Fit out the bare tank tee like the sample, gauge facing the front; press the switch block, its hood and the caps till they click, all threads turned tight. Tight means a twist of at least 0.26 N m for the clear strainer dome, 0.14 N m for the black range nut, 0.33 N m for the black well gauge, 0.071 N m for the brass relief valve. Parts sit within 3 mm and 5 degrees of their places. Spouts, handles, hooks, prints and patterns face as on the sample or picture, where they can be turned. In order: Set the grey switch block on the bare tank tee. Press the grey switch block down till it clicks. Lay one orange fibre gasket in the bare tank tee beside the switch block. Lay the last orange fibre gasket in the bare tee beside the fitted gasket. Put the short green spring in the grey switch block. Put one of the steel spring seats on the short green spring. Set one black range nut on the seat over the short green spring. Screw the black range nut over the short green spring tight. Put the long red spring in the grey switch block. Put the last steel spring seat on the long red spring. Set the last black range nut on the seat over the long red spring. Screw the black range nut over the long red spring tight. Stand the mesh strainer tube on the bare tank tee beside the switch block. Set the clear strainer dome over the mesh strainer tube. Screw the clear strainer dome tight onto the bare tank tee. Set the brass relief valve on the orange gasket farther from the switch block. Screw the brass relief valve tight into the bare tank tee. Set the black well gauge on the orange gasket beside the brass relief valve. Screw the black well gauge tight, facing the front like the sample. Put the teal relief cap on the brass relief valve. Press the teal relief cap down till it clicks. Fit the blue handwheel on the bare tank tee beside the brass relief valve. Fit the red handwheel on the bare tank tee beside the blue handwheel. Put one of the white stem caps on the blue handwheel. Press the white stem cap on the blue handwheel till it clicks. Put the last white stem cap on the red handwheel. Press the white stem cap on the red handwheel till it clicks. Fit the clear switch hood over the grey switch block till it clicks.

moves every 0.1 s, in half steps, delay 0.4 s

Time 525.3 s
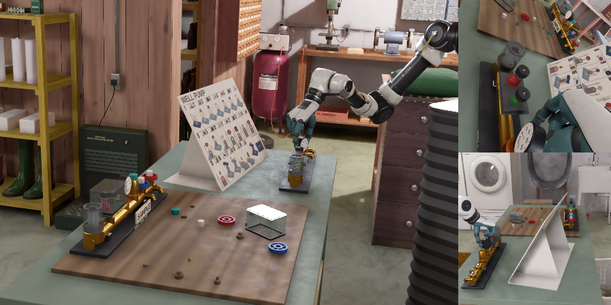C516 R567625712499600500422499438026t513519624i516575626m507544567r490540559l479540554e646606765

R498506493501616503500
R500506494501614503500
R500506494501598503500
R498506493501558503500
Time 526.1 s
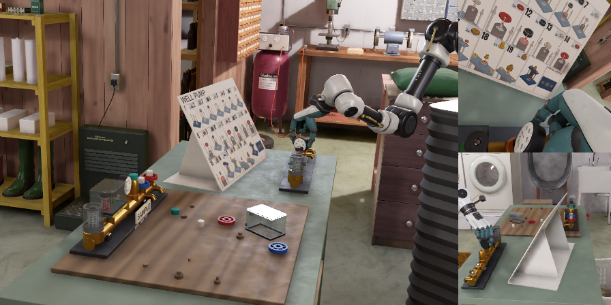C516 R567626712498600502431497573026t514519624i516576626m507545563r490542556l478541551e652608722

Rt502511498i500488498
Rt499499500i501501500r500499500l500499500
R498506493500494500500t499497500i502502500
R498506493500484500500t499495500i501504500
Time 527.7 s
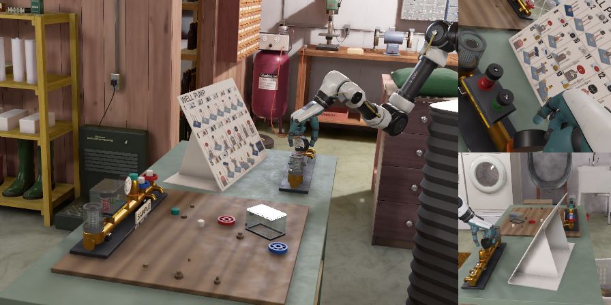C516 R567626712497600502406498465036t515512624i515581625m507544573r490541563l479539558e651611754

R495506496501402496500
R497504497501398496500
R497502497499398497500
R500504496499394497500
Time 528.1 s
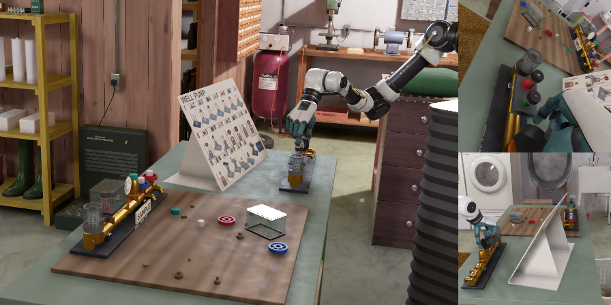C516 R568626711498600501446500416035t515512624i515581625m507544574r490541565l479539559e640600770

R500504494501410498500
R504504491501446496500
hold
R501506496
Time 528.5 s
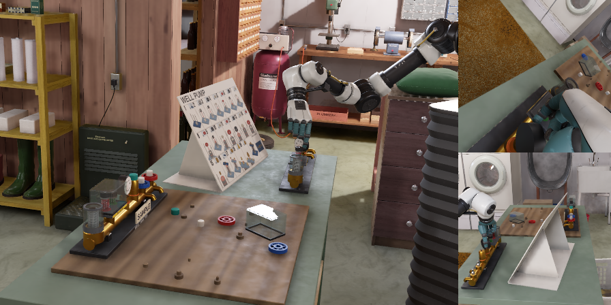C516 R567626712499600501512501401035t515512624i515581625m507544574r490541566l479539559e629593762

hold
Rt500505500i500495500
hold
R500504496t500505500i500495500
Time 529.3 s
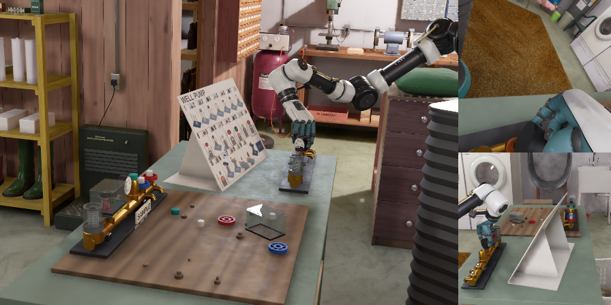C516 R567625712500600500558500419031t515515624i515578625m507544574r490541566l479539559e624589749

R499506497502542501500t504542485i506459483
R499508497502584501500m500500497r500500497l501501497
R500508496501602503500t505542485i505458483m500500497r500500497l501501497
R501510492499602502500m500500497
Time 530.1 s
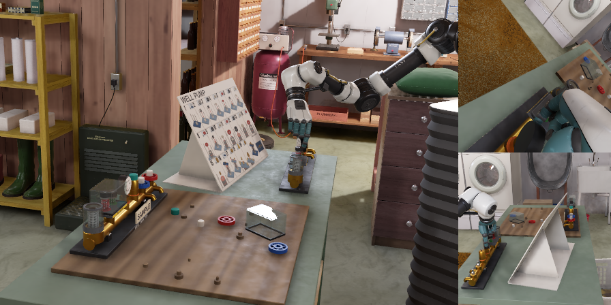C516 R567625712499600501506501400025t515520624i515576625m507544569r490541561l479540555e630593764

R495512490499606504500t503540485m500500497l500501498
R495512492500608504500m500501498r500501498
R495510492500614504500
R496510494500616504500
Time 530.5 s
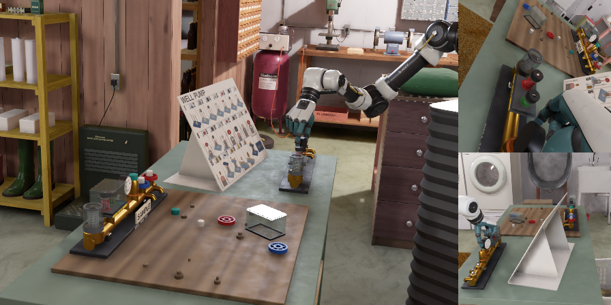C516 R567625712499600501441500419025t516520624i514576625m507544566r490541558l479540553e640600772

R498510495500616504500m500500499r499501499l500501500
R497508497503600503500
R497508497503578503500
R499508497503562503500
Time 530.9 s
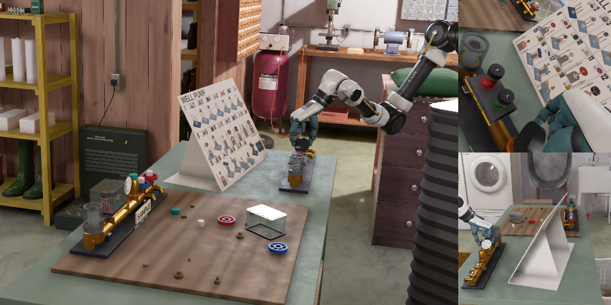C516 R567625712499600500402499481025t515520624i514575625m507545563r490542556l478541551e651611752

R499506497501556503500
R499506497501556503500
R499506497501556503500
R499506497501556503500
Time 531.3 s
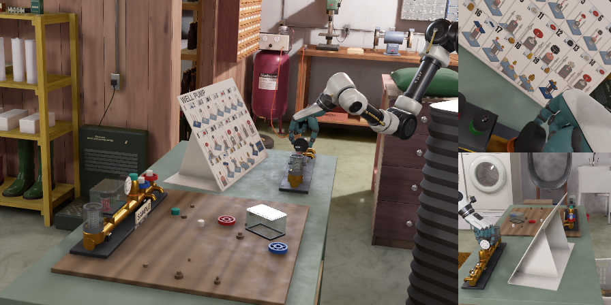C516 R567626712499600502407498537025t515520624i514575625m507545563r490543556l478542551e655612731

R499506497502554501500t503541484i508457482
R499506497502538501500
hold
hold
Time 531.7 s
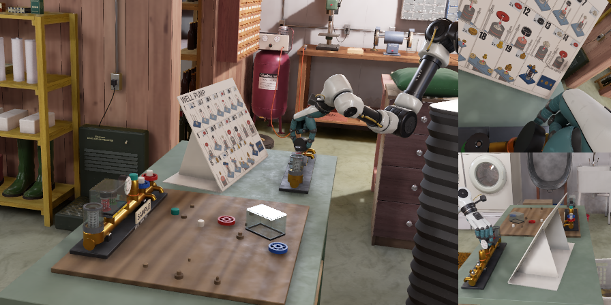C516 R567626712499600502432498573025t515520624i514575625m507545562r490543556l478542551e652608723

hold
Rt501526493i504472492
R499506497504498501500t500505499i500495499
R499506497504492500500t500498500i500502500
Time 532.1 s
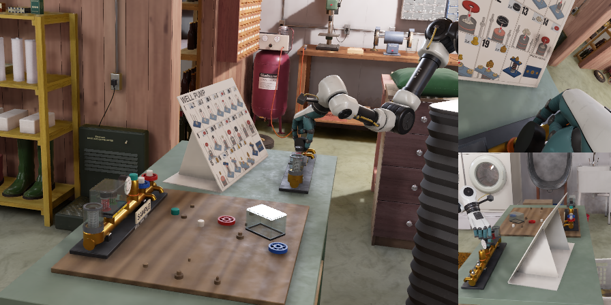C516 R567625712499600502449498586025t514520624i515575625m507545562r490543556l478542551e648605719

R500506496503478499500t500497500i500504500
R500508496501444498500t500492500i500508500m500500502r500499501l500499501
R500508496500410500500i500507500m500499506r500499502l500500503
R500506496500392500500t500496500i500502500m500498507r500498506l500499503
R498506493500388500500t500501500i500498500m500499507r500499504l501497504
R497506492500386500500m500500506l501498505
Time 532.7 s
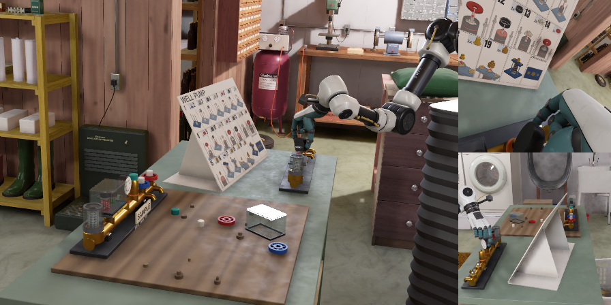C516 R567625712499600503444497583030t515516624i515577625m507545562r490543556l478542551e649605719

R495508490500386500500r500500502l500500503
R496508488501388498500l500501503
R498508489501390498500r500500502l501500502
R500506489501394498500r500500502
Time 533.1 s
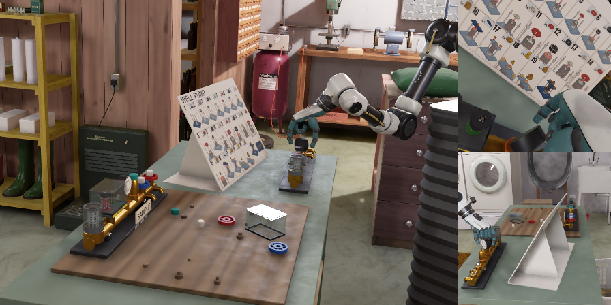C516 R567626713498600502404497529037t515511624i515582625m507543570r490541561l478540555e655612734

R499506491499396497500r500500502
R499506491500400496500r500500502
R497506492500400496500r500500502
R496506494499400497500
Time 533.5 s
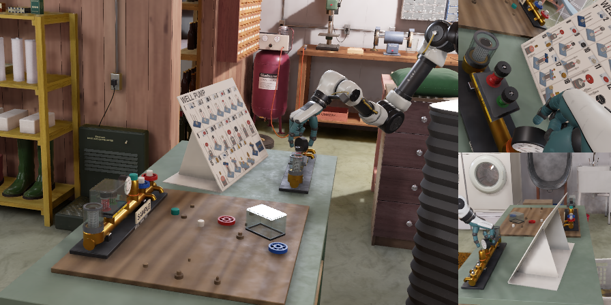C516 R567626712497600502412499452035t515512624i515581625m507543574r490541563l478539559e649609759

R496504499499400497500
R496502499501398496500
R497504497501394496500
R501504492501400496500
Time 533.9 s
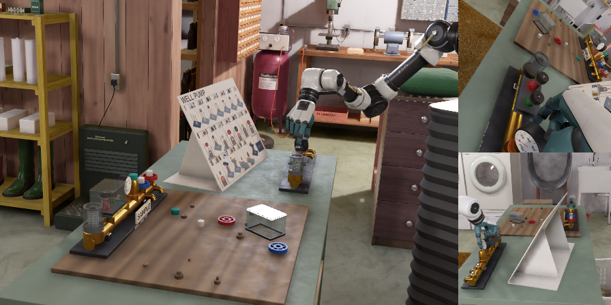C516 R567626712498600501464501407035t515512624i515581625m507543574r490540565l479539559e638598771

R503504493501436498500
hold
hold
hold
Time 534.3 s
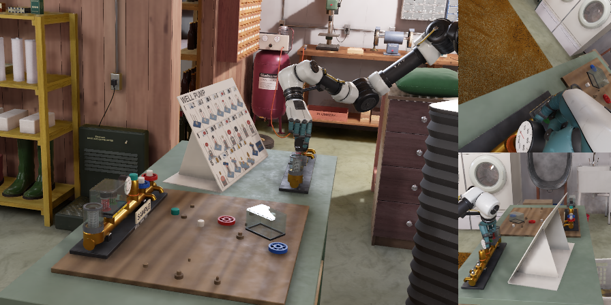C516 R566626712499600500534501406035t515512624i514582625m507543574r490540566l479539559e627592759

R500506494t500502500i500497500
R502506490501500498500t500505500i500495500
Ri500495500
Rt500504500i500495500
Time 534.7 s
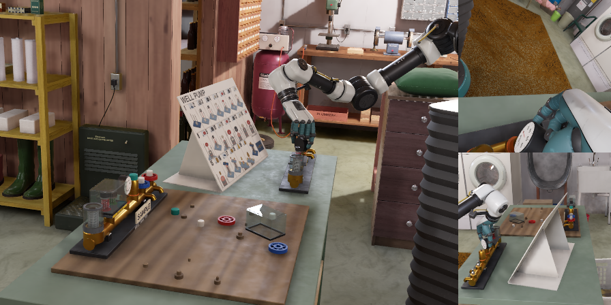C516 R567626712499600500558500419035t515512624i515581625m507543574r490540566l479539559e624589750

Rt500499500i500499500
R500504496500502500500t501515498i502486498m500500499r500500499l500500499
Rt503532492i504470492m500500497r500500497l500500497
Rt504543485i506459484l501500497
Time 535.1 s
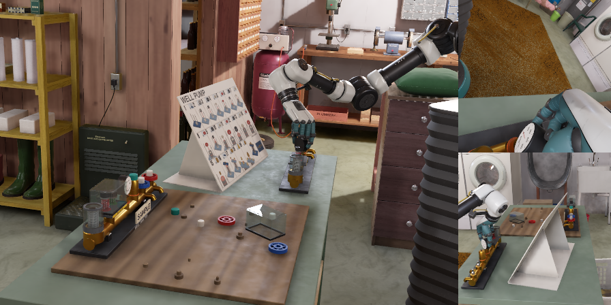C516 R567626712500600500558500418030t515516624i515577625m507543574r490540566l479539559e624590750

Rm500500497r500500497
R500506496503502499500t504543483i506458482m500500497r500500497l501501497
R500506494502516501500m500500497
R500506494502530501500t505542484m500500497r500500497
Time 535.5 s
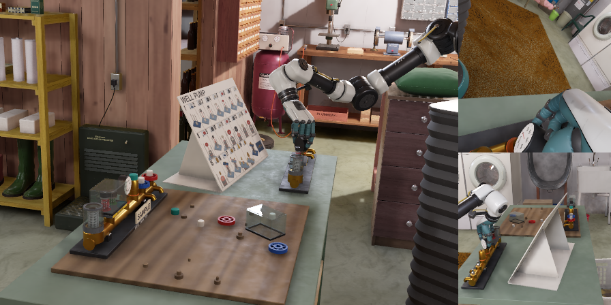C516 R567626712500600499557500418026t515518624i515575625m507544572r490540565l479539558e624590750

R500506494500538500500m500500497r500501497l500500498
R500506494500540500500
R500508494500540500500m500500497r500501497l500501498
R500508494500538500500
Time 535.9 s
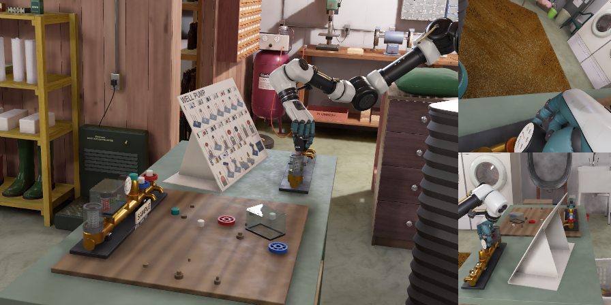C516 R567625712500600500555500417025t515519624i516575625m507544569r490540561l479540555e625590752

R498508493500524500500
Rt507542484m500501499r500501499l500501499
hold
hold
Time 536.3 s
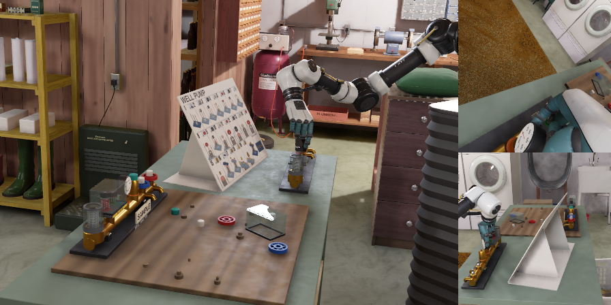C516 R567625712499600500532500405025t514519624i516575625m507544566r490541558l479540553e628593761

R499508491501516498500
R499508491500532500500t508542483r499501499
R499510491500540500500
R499510491502540501500
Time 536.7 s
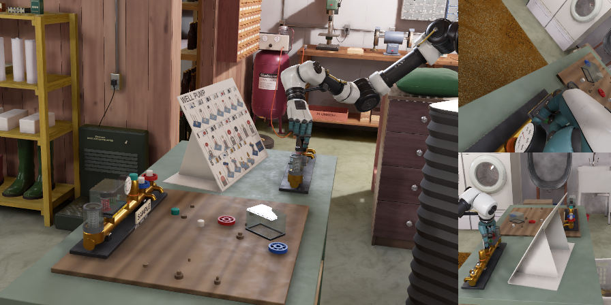C516 R567625712499600500518500402025t513519624i516575625m507544563r490542556l478541551e630593764

R500512489500540500500t510542483
R498512489500538500500
R498512489500524500500
hold
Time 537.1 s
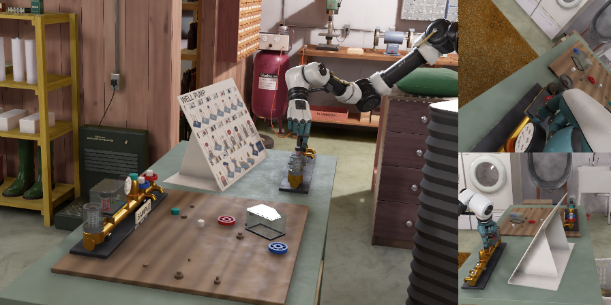C516 R567625712499600499503500400025t513519624i517575625m507545563r490543556l478542551e632594768

hold
R497512490501502498500t513543483
hold
Rt514543483
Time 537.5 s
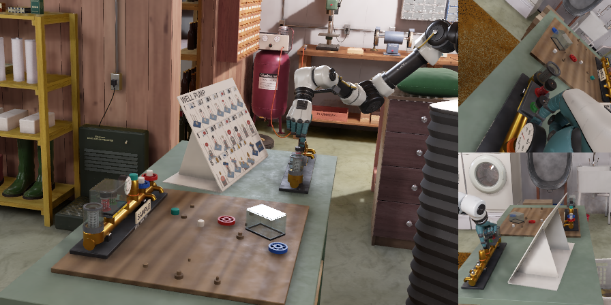C516 R567626712498600500476499403025t511519624i518574625m507545563r490543556l478542551e636596772

hold
R497512490502508501500
R498512489502526501500t515543483i504458483
R498512489500530500500
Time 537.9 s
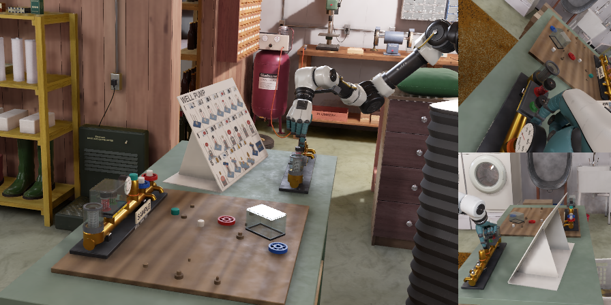C516 R567626712499600500475499403025t511519624i518574625m507545563r490543556l478542551e636596772

R498512489500518500500
R497512490
Rt516544482i505459483
hold
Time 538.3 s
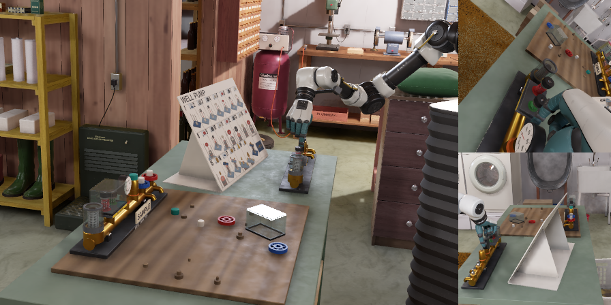C516 R567626712498600500468500405025t512519624i518574625m507545563r490543556l478542551e637597772

Rt513534489i503468489
Rt504512498i501488498
R497510490t499499500i501501500
R497498490t499497500i500503500
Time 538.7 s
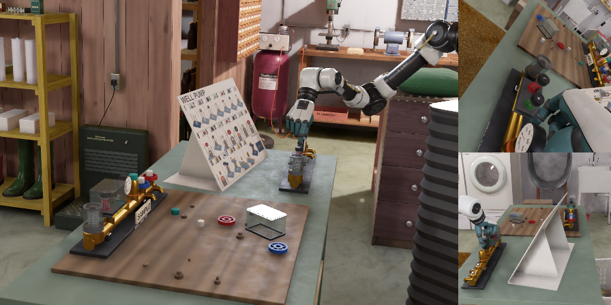C516 R567626712498600500461499408025t512519624i517574625m507545563r490543556l478542551e638598772

R497480490t500496500i500505500
R496456488t502492500i499509500m500499505r500498504l500498504
R493440491t503495500i499505500m500500506r500499504l500499503
R477436504500506500500t503498500i499501500m500500506r500498507l501498506
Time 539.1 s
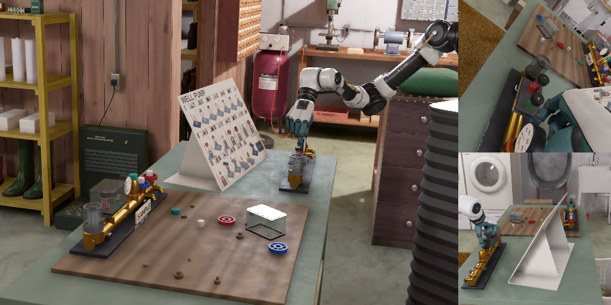C516 R567626712498600500461500408027t512517624i517575625m507545563r490543556l478542551e638598772

R458440525501514498500i499498500m499500506l501500503
R439454541501518498500t500502500m499499505r500500504l500500503
R428468552501520498500t500501500r500500502l500500502
R423478556500520500500r500500502
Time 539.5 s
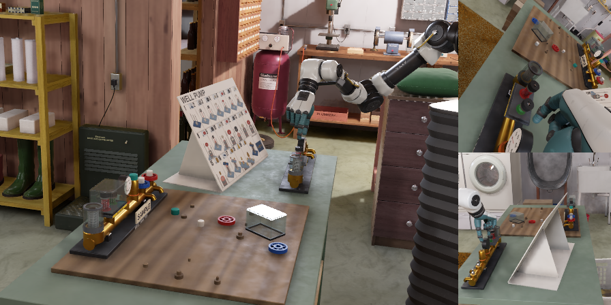C516 R567616712498600500460499408038t513511624i516583625m507544567r490541559l478540554e635594774

R424478557500520500500
R427478555503518499500r500500502l501500501
R430480554503518499500
R441486541503514499500
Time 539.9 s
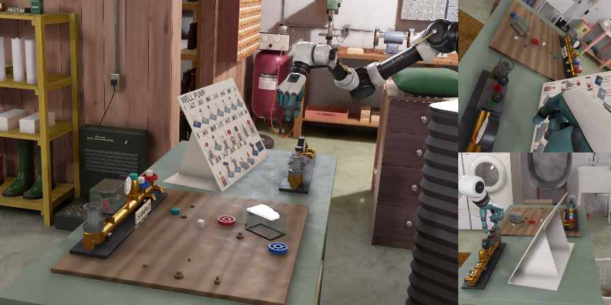C516 R557605722499600500448499414035t515512624i515581625m506543573r490541564l478540558e629583780

R457492528503510499500
R476498512l500499500
hold
hold
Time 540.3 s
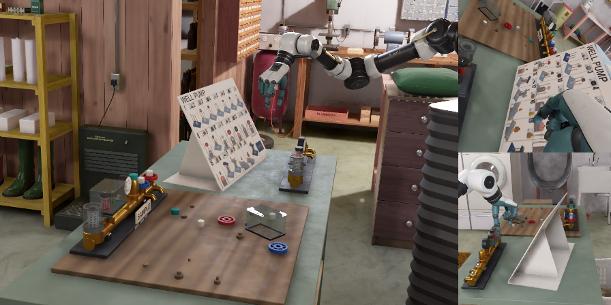C516 R544599734498600500438499422035t515512624i515581625m506543574r490541566l478540559e625575783

R498508489501498498500
R498508489
hold
B501500500
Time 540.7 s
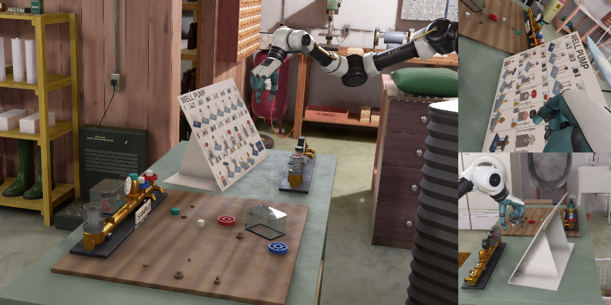C516 R537596741498600500432499426035t515512624i515581625m506543574r490541566l479539559e623573782

B504502500
B509504500
B514505500
B518507500
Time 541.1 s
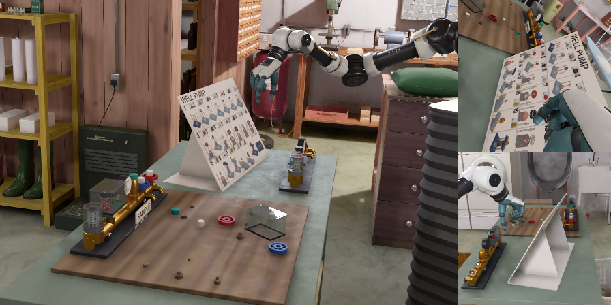C516 R537596741498600500432499426035t515512624i515581625m506543574r490540566l478539559e623573782

B523509500
R497510486 B527511500
B531512500
B535514501
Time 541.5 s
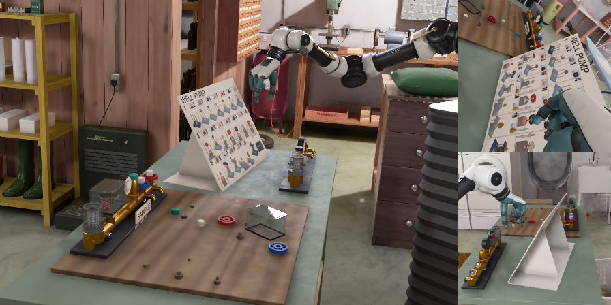C516 R535596737498600500432498426035t515512624i515581625m506543574r490540566l478539559e621574778

B538515501
B542516500
B544518501
B550522505
